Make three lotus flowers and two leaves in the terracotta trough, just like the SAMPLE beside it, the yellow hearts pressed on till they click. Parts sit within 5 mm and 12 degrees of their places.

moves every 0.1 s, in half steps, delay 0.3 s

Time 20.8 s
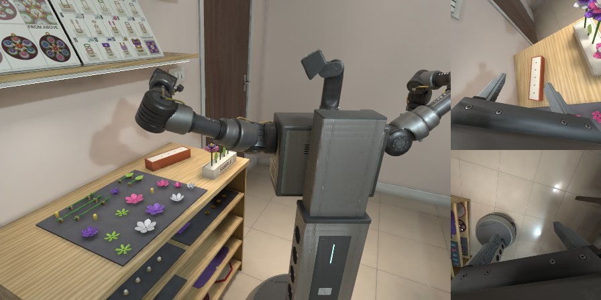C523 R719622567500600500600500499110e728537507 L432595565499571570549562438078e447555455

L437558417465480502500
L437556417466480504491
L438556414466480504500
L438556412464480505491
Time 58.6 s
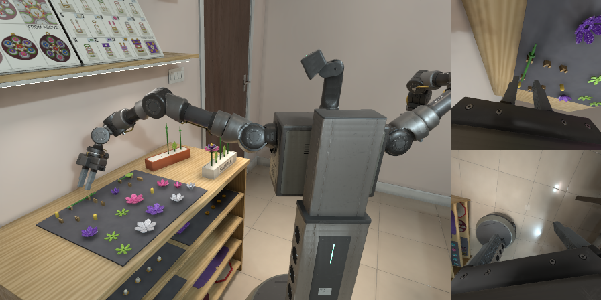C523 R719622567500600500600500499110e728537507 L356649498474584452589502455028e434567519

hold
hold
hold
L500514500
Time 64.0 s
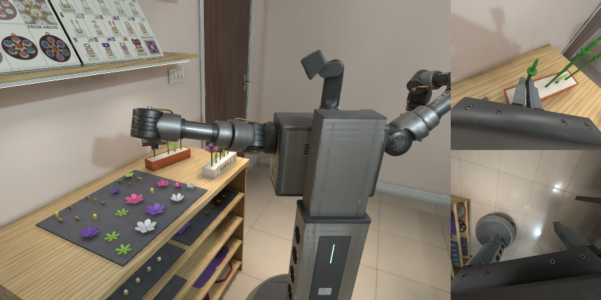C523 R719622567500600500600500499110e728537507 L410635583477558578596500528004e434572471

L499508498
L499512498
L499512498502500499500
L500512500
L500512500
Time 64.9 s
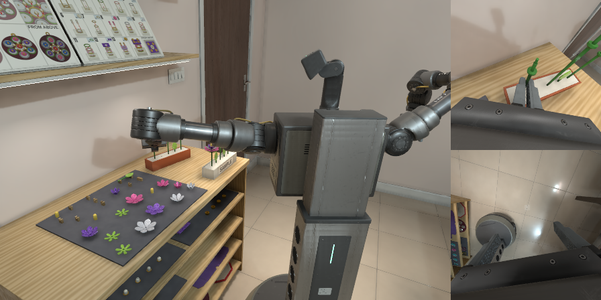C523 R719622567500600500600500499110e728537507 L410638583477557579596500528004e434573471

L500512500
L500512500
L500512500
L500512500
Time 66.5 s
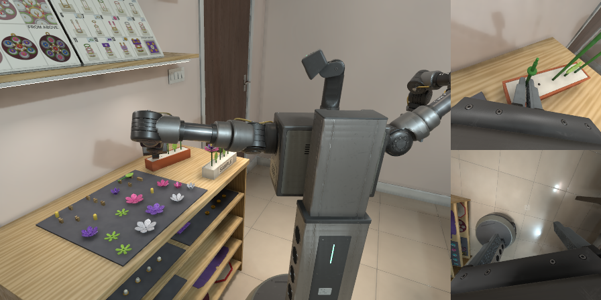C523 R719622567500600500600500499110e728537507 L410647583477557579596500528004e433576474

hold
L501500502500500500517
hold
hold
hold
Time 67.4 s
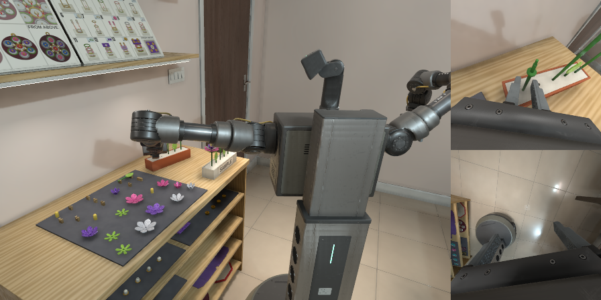C523 R719622567500600500600500499110e728537507 L410647583477557579596500528021e433576474

L508472458494502500500
L504466438480506502500
L490474432462512505504
L468498445444520509500
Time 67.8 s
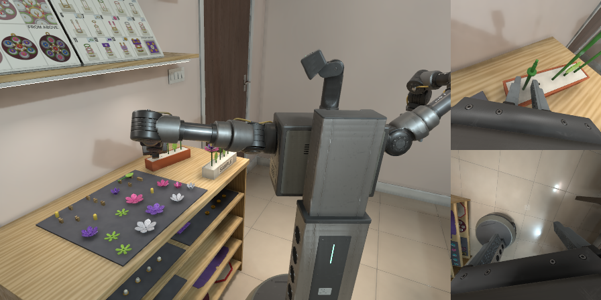C523 R719622567500600500600500499110e728537507 L411646582477557579596500528021e433575472

L449518457430526509512
L440526462421528508500
L442524461425528506507e482490619
L453518464437524505500e484508605
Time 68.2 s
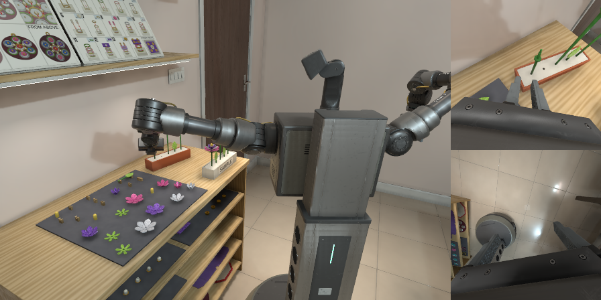C523 R719622567500600500600500499110e728537507 L408641569480573565598510519022e437564469

L461514468447520504500
L463512469453518504503
L466512471453518504500
L468508472454518501500
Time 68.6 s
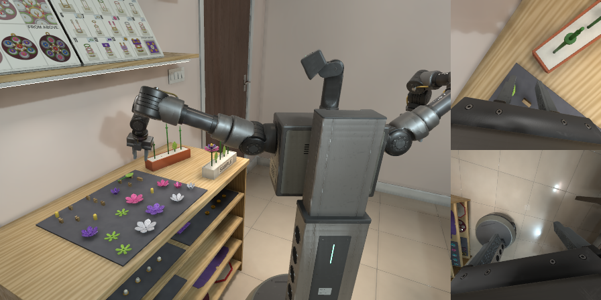C523 R719622567500600500600500499110e728537507 L397645562484596525598518493040e434560491

L470506471454518501500
L472504471451520503500
L477504465444524502500
L485510471448522501500
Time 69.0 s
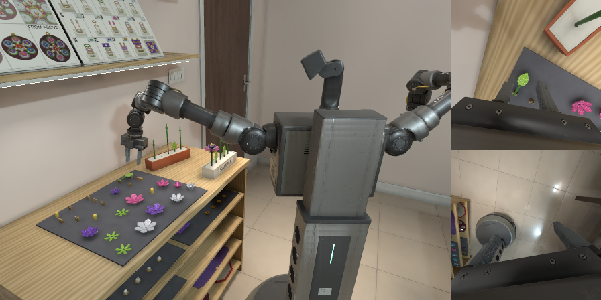C523 R719622567500600500600500499110e728537507 L390647556484599495596514474043e436558512

L492520480465516500500
L496522489482508501500
L498514492
hold
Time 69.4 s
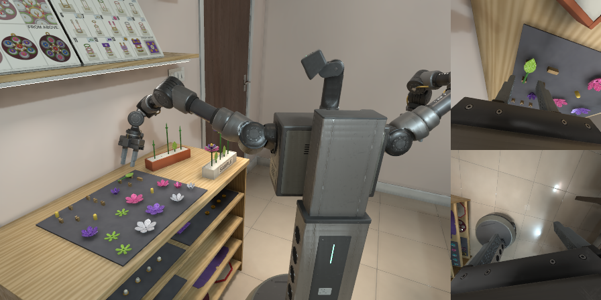C523 R719622567500600500600500499110e728537507 L386648550479591463590503457043e444560537

L500500500500500500500
hold
hold
L501512498500500500497
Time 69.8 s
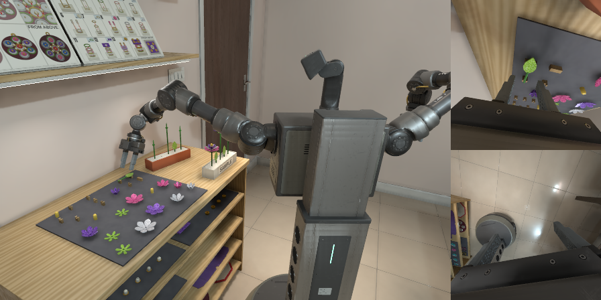C523 R719622567500600500600500499110e728537507 L385651549477587457588500453043e445564542

L503528497
L503538497e488526493
L502540499e489528497
L500534500
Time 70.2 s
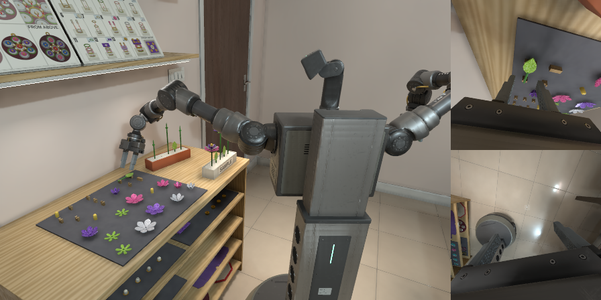C523 R719622567500600500600500499110e728537507 L385652549477587456588500453043e445564542

L500524500
L502512499
hold
hold
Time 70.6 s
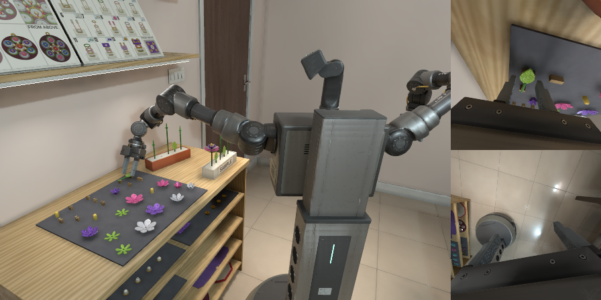C523 R719622567500600500600500499110e728537507 L386660549478587456588499453040e443569542

L500500500502500499497
hold
L499500498500500500500
L499498498500500500497
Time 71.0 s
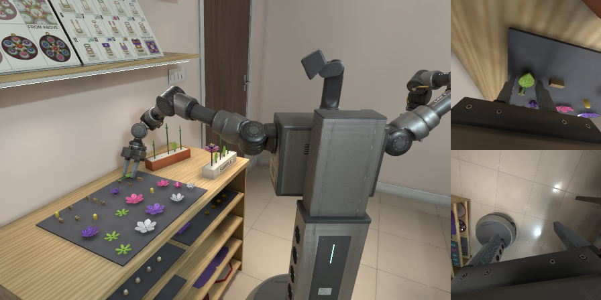C523 R719622567500600500600500499110e728537507 L386661549477587456588500453040e443570542

L500498500
L500500500500500500497
hold
L500500500500500500497
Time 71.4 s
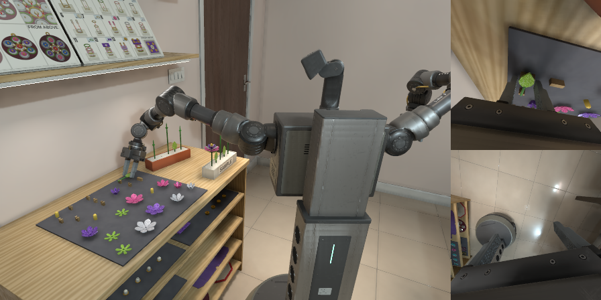C523 R719622567500600500600500499110e728537507 L386661548478587457588500453034e443570542

hold
L500500500500500500497
L500500500
hold
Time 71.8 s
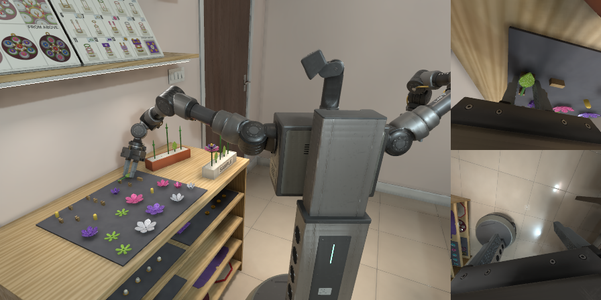C523 R719622567500600500600500499110e728537507 L386661548478587457588500453029e443570542

L500496500
L500478500
L500458500501498502500
L501448504509492503500
L502452508519486507500
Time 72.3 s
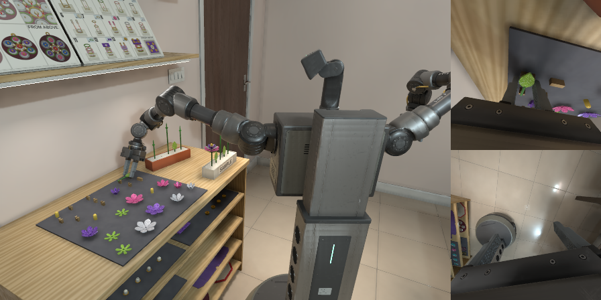C523 R719622567500600500600500499110e728537507 L386661548478587457588500453029e443570542

L505464509526482509500
L509478510530480510500
L519486513532478509500
L527488515532478509500
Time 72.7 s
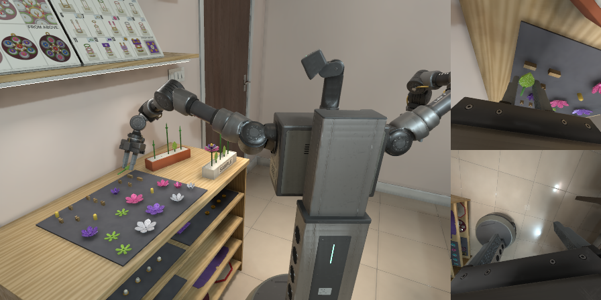C523 R719622567500600500600500499110e728537507 L386651550477590463591506460029e443563537

L535486519532480509500
L539486519530480510500
L542486521532478509500e495486428
L544486522532478509500e502480437
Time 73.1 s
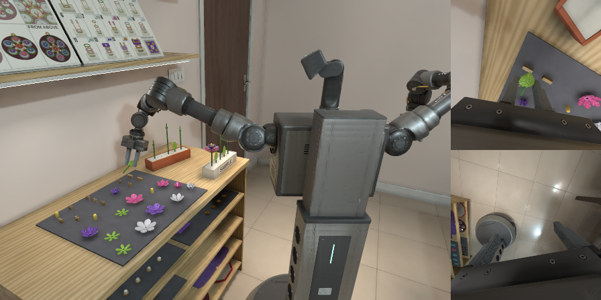C523 R719622567500600500600500499110e728537507 L390648552475595481595520477029e438558520

L547484523532480509500
L547484525532480509500
L546486528532480509500
L545488530533480506500
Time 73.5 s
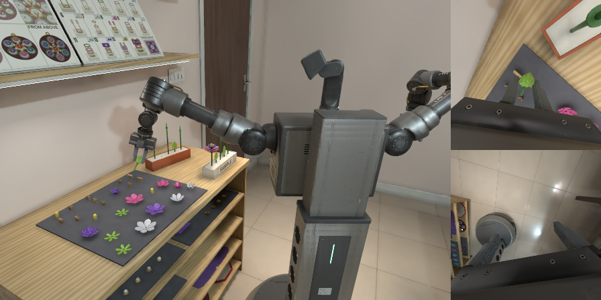C523 R719622567500600500600500498110e728537507 L399645556470596498595529497029e437555506

L541488531533480506500
L541488531533480506500
L540488534533482506500
L536488535533482506500
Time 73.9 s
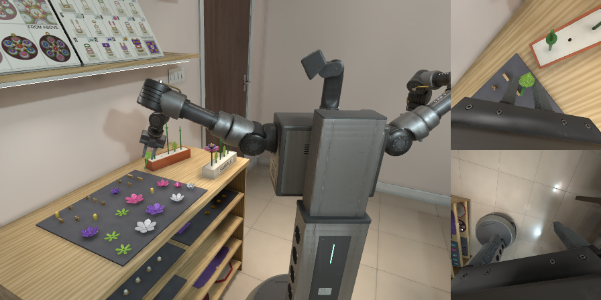C523 R719622567500600500600500499110e728537507 L409642563463591518592533520029e436555494

L533488538535482504500
L531488539535482504500
L527488540535482504500
L521488540535482506500
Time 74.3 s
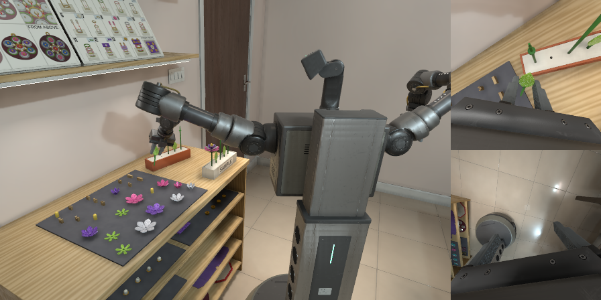C523 R719622567500600500600500499110e728537507 L416640569456584532587531537029e436556492

L513488542535482506500
L509488541535484506500
L498486542535484504500
L490484541535486504500
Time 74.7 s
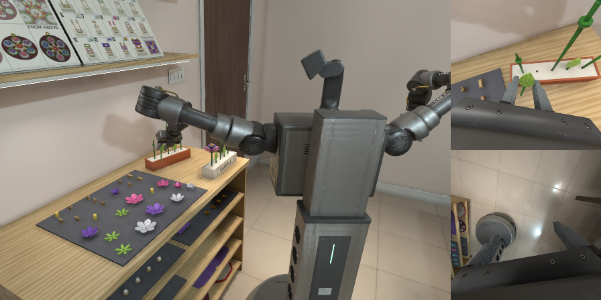C523 R719622567500600500600500499110e728537507 L421637577449573545581522555029e434560493

L483486539535486504500
L477490534533488505500
L480504525524492503500
L488514514513496502500
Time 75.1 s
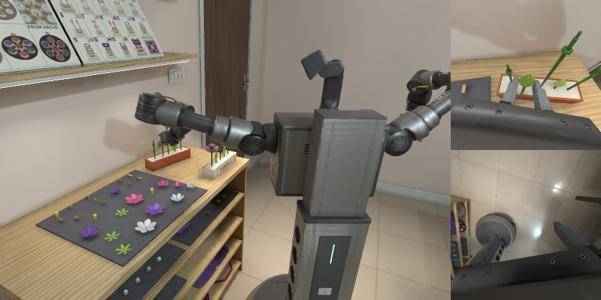C523 R719622567500600500600500499110e728537507 L420634586442559556573509567029e432566497

L497514505
hold
L500500500501500502500
hold
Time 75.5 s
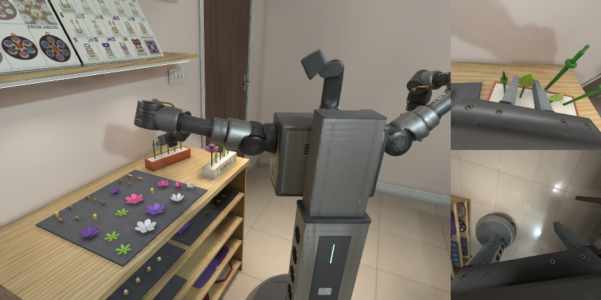C523 R719622567500600500600500499110e728537507 L417635590438549560570500572029e431572497

hold
hold
L502502499
L502506499
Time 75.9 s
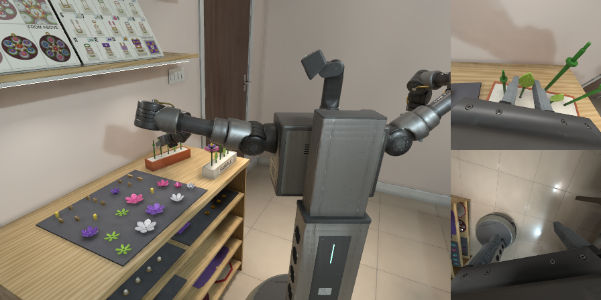C523 R719622567500600500600500499110e728537507 L417635590437549561570500572029e430573497

L501510498
L501512498
L502512499
L500512500
L500512500500498500500
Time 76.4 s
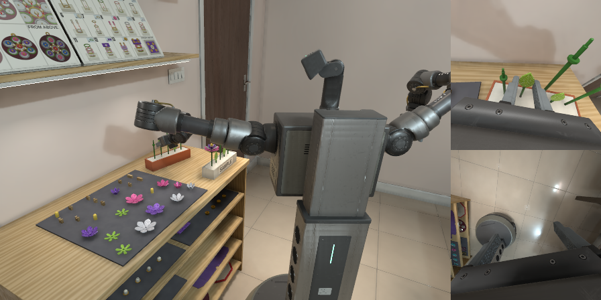C523 R719622567500600500600500499110e728537507 L417637590437549561570500572029e430573497

L500512500
L500512500
L500512500
L500512500
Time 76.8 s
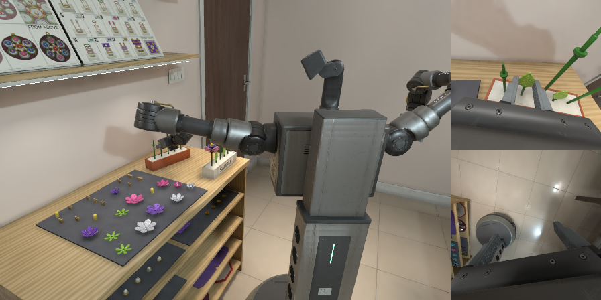C523 R719622567500600500600500499110e728537507 L417639590437549560569500572029e430574498

L500512500
L500512500
L500512500
L500512500
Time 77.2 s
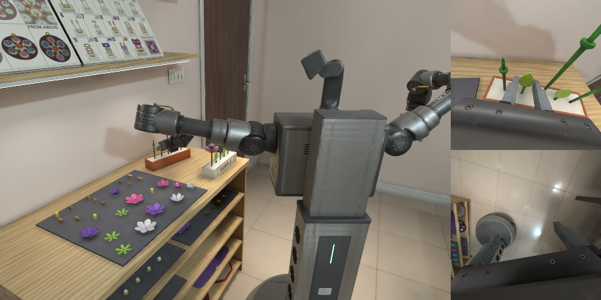C523 R719622567500600500600500499110e728537507 L417642590437549560569500572029e430576499

L500512500
L500512500
L500512500
L500512500
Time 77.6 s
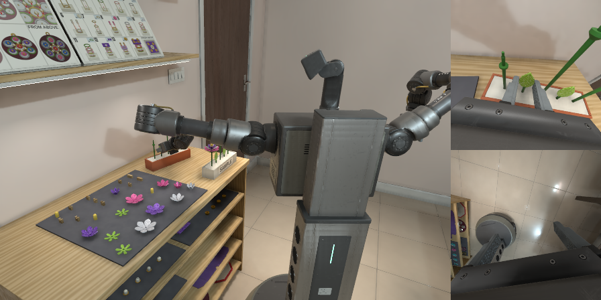C523 R719622567500600500600500499110e728537507 L417644590437549560569500572029e430577499

L500512500
L500500500
hold
hold
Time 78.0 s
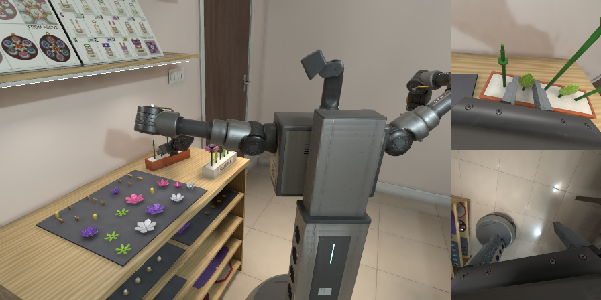C523 R719622567500600500600500499110e728537507 L417647590437549560569500572029e429578499

hold
hold
hold
L500500500500500500511
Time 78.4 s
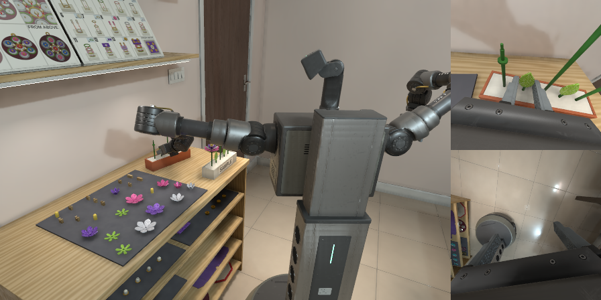C523 R719622567500600500600500499110e728537507 L417647590437549560569500572029e429578499

hold
hold
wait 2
L510492491
L521482479
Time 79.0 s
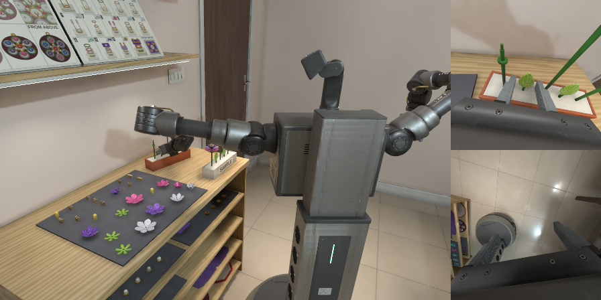C523 R719622567500600500600500499110e728537507 L417647590437549560569500572040e429578499

L529474458499502498500
L530472434496502495503
L513482419489504493500
L484498413486506490500
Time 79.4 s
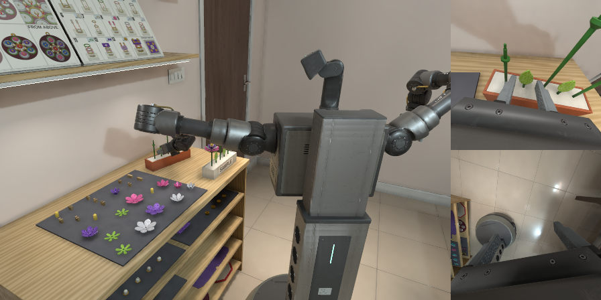C523 R719622567500600500600500499110e728537507 L420645587437549560569500572040e430577499

L460512410483506486504
L450516405483508484500
L449516401483510484503
L452514398483510484500
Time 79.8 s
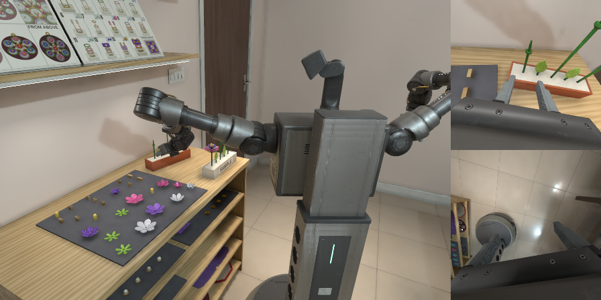C523 R719623567500600500600500499110e728537507 L420642571442557558571501570045e434561488

L454514397483508484503e538472432
L454514397483508484500
L453516395482510482500
L456516396482510482500
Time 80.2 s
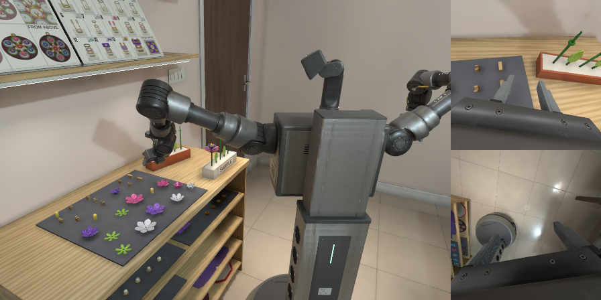C523 R719622567500600500600500499110e728537507 L410645551452569554576502565051e442552470

L457516394483510484505
L463516394485510486500
L468514390485508486500
L480510389488508489500
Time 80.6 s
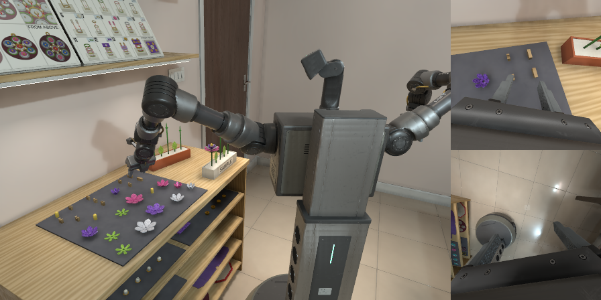C523 R719622567500600500600500499110e728537507 L400649529464580547580500560056e449548460

L492506385489508493500
L508502389494508495500
L517498392495506497503
L523498399498506501500
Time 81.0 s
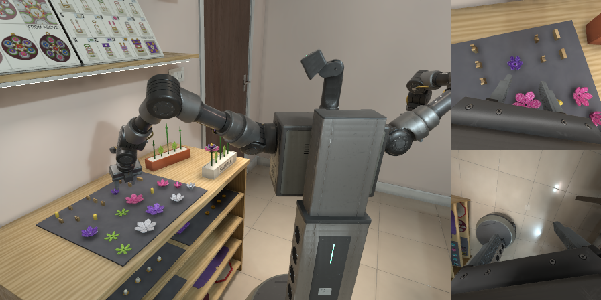C523 R719622567500600500600500499110e728537507 L395651507474587542584499555056e452547455

L524502413
L518512442500504500500
L510518470
L501514491
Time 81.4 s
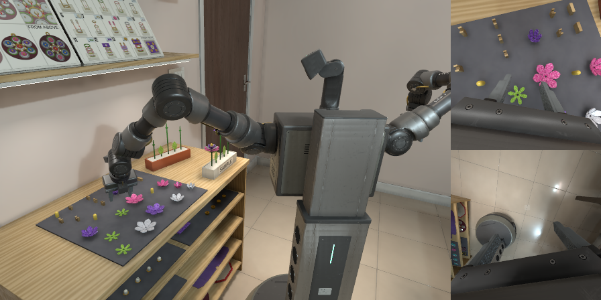C523 R719622567500600500600500499110e728537507 L398651485477588541586499551059e459545447

L499506498
hold
hold
L499518502499498502500
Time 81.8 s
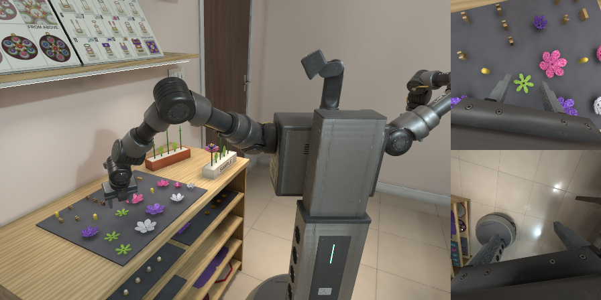C523 R719622567500600500600500499110e728537507 L400654480478588541587499549059e461547442

L497538505
L497546505
L499538502
L500522500
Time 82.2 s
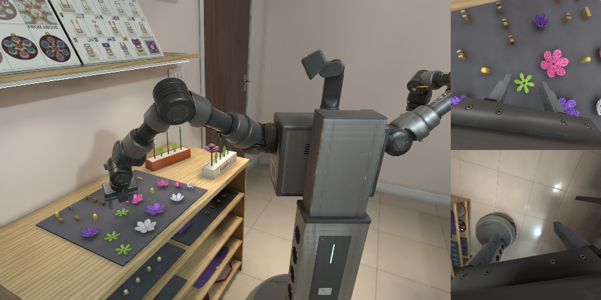C523 R719622567500600500600500499110e728537507 L400656479477588541587500550059e461547442

hold
hold
L500500500500500500497
L500502500500500500496
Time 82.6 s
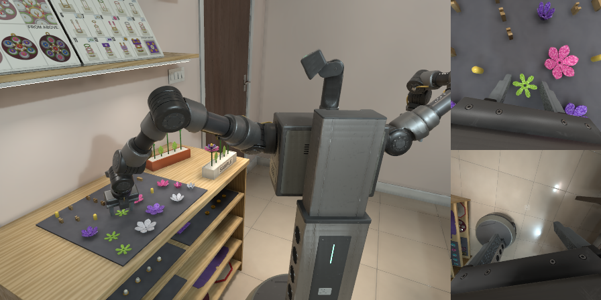C523 R719622567500600500600500499110e728537507 L399662480476588541587500550059e457553442

hold
hold
L500500500500500500497
hold
